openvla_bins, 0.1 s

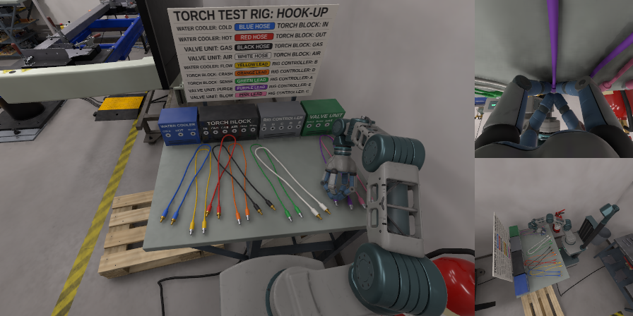R 379 148 756, -9 99 5, 63 10 -77, 8, tips 0 -18 155, 17 0 155, 0 9 150, -8 0 150. Base. Head -6 49. Camera 688, 0 -66 -75

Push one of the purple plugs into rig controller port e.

128 126 126 129 126 128 0 128 128 128 128 128 128 128 128 128 128 128 128 128 128 128 128 128
